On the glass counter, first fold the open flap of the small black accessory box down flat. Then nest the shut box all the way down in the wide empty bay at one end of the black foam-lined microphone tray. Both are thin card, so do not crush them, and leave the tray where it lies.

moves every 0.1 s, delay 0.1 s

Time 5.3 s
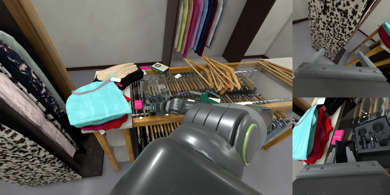C546 R503653376437561548578547542022e599597316 L357654251467549581579468552110e430634159

hold
R500499499500500500506
hold
hold
hold
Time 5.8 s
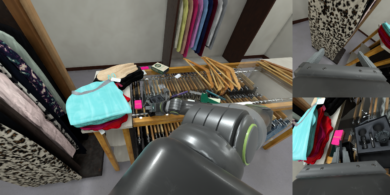C546 R502653376438562548578547541008e598597316 L357654251467549581579468552110e430634159

hold
hold
R501498498
R504493499
R507486501
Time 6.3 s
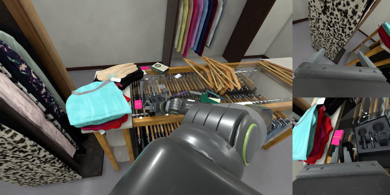C546 R503652375438562548578547541014e599595317 L357654251467549581579468552110e430634159

R509480502502500496500
R511478502505500492500
R510478502508500489500
R507481501509500487500
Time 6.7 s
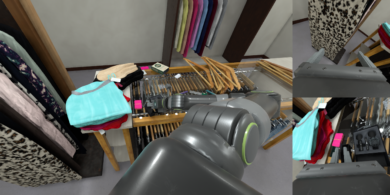C546 R507644377443564551582538544014e601580325 L357654251467549581579468552110e430634159

R496489495510499487500
R484497488510497488500
R483503487509495490500
R488506490508495492500
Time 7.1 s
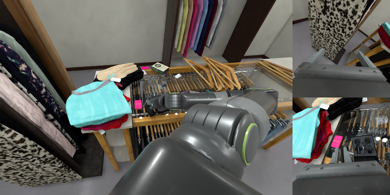C546 R503641374453566559585515550014e598593321 L357654251467549580579468552110e430634159

R496506495506496495500
R503505500505496497500
R507505503504498499500
R508505503503499501500
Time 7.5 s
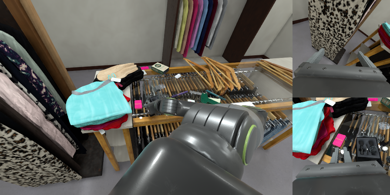C546 R503644373455564562583504556014e597600316 L357655251467549581579468552110e430634159

R507506502
R506508502501500501500
R504510502
R502510501
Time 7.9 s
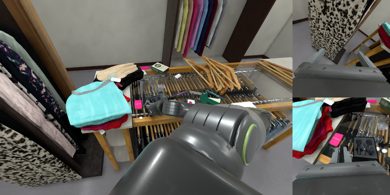C546 R505647375453562563582504557014e598601313 L357655251467549581579468552110e430634159

R501508500
R501506499
R501503499
R501502499
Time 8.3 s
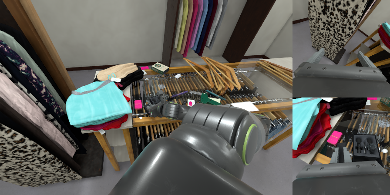C546 R506651375453562563582504557014e597604311 L357655251467549581579468552110e430634159

hold
hold
hold
R500495497502503498530
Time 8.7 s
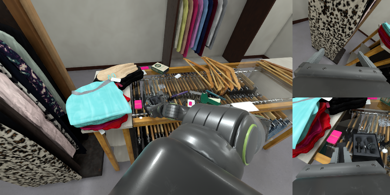C546 R506652375453562563582504557014e597604310 L357654251467549581579468552110e430634159

R501491495503506497500
R503489493
R504488491
R504491492
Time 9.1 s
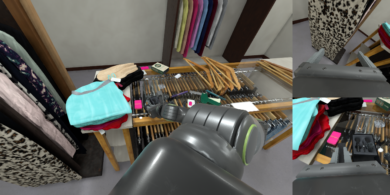C546 R506648373459561567585500552019e597604309 L357655251467549581579468552110e430634159

R503495494
R502497497
hold
hold
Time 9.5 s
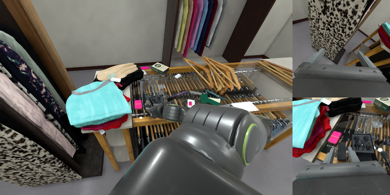C546 R507646372459561567585500552044e598603310 L357654251467549581579468552110e430634159

hold
hold
R498506503500503499500
R496512507500506499497
R495513508500505500500
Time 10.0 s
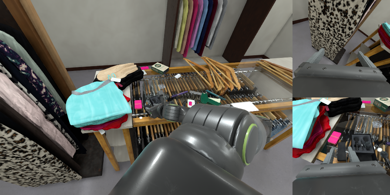C546 R506648373461562568587500550044e594609308 L357654251467549581579468552110e430634159

R496511506
R498508504
R500505502500500500497
hold
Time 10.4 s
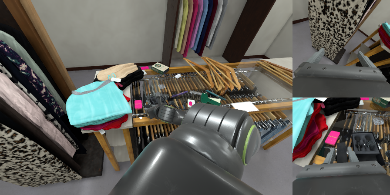C546 R505652375463562569588500547041e591613306 L357655251467549581579468552110e430634159

hold
R500499499501500500497
hold
R501499499500500500497
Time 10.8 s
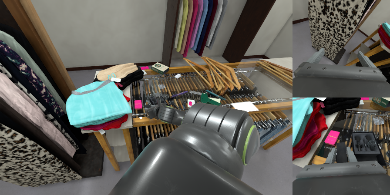C546 R505653376463561570588500547035e590614305 L357655251467549581579468552110e430634159

hold
R501499499500500500497
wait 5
R501500499
hold
R501500499
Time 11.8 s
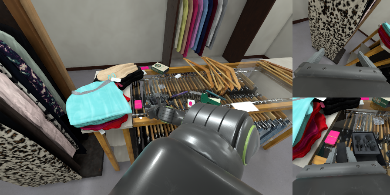C546 R505653376463562570588500547033e591614306 L357655251467549581579468552110e430634159

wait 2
R500491499501496501500
R499482500502492502500
R498475500503488503500
R497473499504485503500
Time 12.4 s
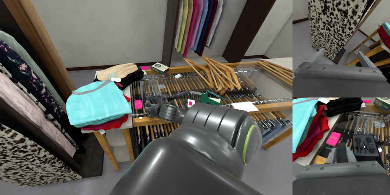C546 R505649376458560568585500552033e594608309 L357655251467549581579468552110e430634159

R498477499504483502500
R498481499504482501500
R499487500503482500500
R501492501502482499500
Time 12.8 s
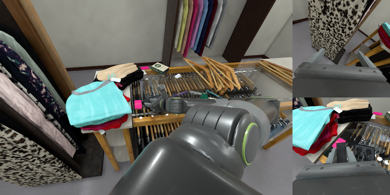C546 R503639376441555559570499571033e601587320 L357654251467549581579468552110e430634159

R504495501501482499500
R506497501500481499500
R508498501500481498500
R510499500500482498500
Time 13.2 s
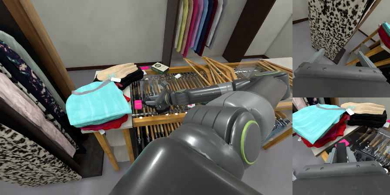C546 R504637377427555541547497588033e601569329 L357654251467549581579468552110e430634159

R511499499500482498500
R513498499500482498500
R515498498500482497500
R517498497500482497500
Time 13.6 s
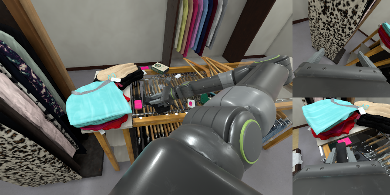C546 R510638377420558517518496598033e598558335 L357654251467549581579468552110e430634159

R520498497500482498500
R522498497500482498500
R524499498500482497500
R525500499501483496500
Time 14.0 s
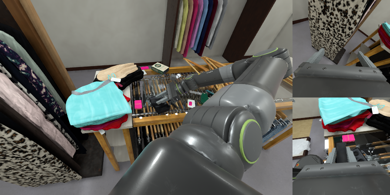C546 R519637377421561494490496599033e597556336 L357654251467549581579468552110e430634159

R525501501502484496500
R523502503502486497500
R519504504502489497500
R516504504502492496500
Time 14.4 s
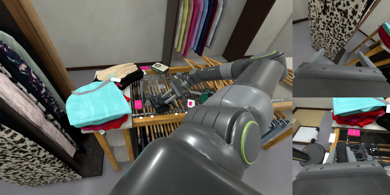C546 R529639378428566479467494594033e596561336 L357654251467549581579468552110e430634159

R511503503502494497500
R507503503502496498500
R504502501
hold
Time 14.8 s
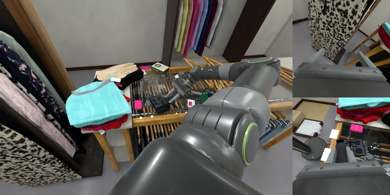C546 R534641380432569475459494591033e596564337 L357654251467549580579468552110e430634159

hold
hold
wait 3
R500498498
R500497498
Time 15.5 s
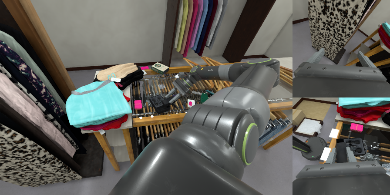C546 R534641380432569475459494591033e596564337 L357654251467549580579468552110e430634159

hold
hold
hold
R493502495
R486505491
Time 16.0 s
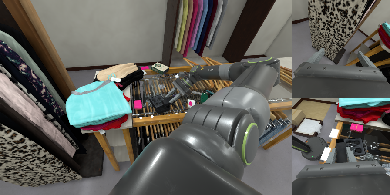C546 R533641380432569475459494591033e596564337 L357654251467549580579468552110e430634159

R484506490
R485506491501500500500
R488505493
R492503494
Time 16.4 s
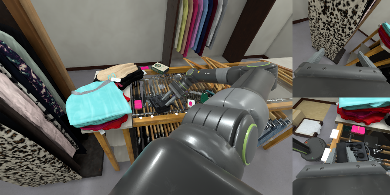C546 R526644377432569475459493591033e596569336 L357654251467549580579468552110e430634159

R496502495
R499501496
R500501496
R500501496499500500500
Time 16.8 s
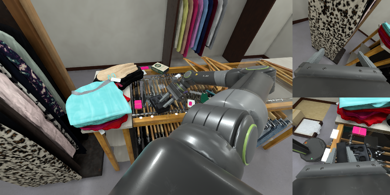C546 R525645375432569475459493591033e596570335 L357654251467549580579468552110e430634159

R500502498498500499500
R500504499497500499500
R500506500496500500500
R501506501496500501500
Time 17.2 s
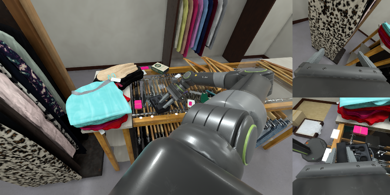C546 R525647375433569472459497591033e595576335 L357654251467549580579468552110e430634159

R501507500497500502500
R501506499498500502500
R501503499
hold
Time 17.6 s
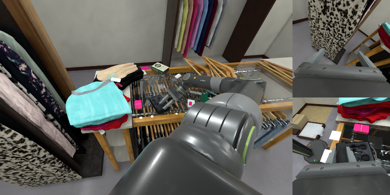C546 R525650376431566470459500591033e593582334 L357654251467549580579468552110e430634159

hold
hold
R500499498500500501508
hold
hold
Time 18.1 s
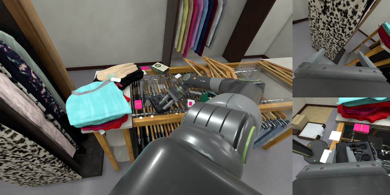C546 R525650376431566470459500591033e593582334 L357654251467549580579468552110e430634159

hold
hold
hold
R500497498
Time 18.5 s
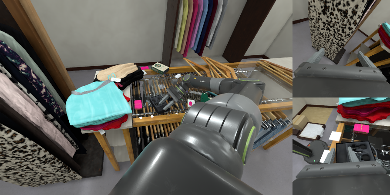C546 R525650376431565469459500591041e593582334 L357654251467549580579468552110e430634159

R501494497
R503493494
R505496489
R505500487
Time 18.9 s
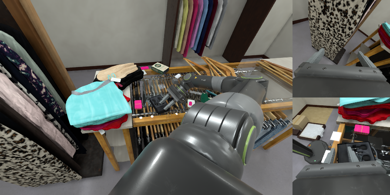C546 R526649373431565469459500591041e595578333 L357654251467549581579468552110e430634159

R505503489
R504505491
R502505494
R501504497
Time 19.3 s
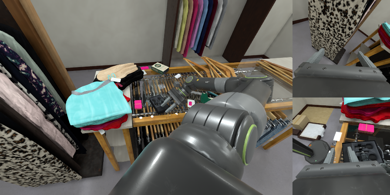C546 R527651370431565470459499591041e597578332 L357654251467549580579468552110e430634159

hold
R500500499
hold
hold
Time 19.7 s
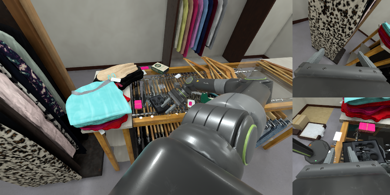C546 R527652370431565469459500591041e597579332 L357654251467549581579468552110e430634159

hold
R501490499
R502480500500500500540
R506471503500499499540
R510466507500499500540
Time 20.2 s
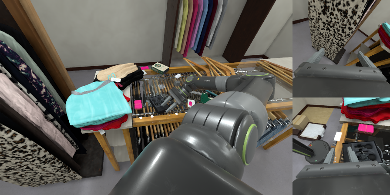C546 R528648371431565470459500591041e597573333 L357654251467549581579468552110e430634159

R513468511500500500540
R515473514500500500540
R514478514500500501540
R512483512500500501534
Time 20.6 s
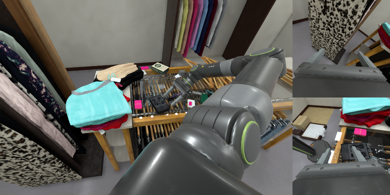C546 R534633377431566469459500591083e594553339 L357655251467549581579468552110e430634159

R510489508500500500500
R507492505
R504495502
hold
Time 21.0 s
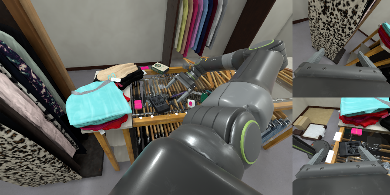C546 R538629381431566469459500591110e593551340 L357654251467549581579468552110e430634159

R500499498
hold
hold
hold
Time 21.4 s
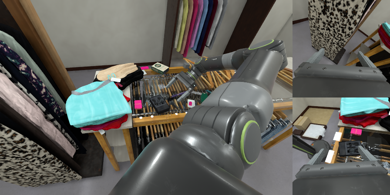C546 R538629381431565469459500591110e593552340 L357654251467549580579468552110e430634159

hold
hold
hold
hold
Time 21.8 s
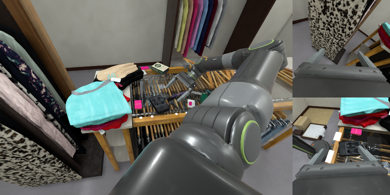C546 R538629381431565469459500591110e593552340 L357654251467549580579468552110e430634159

done
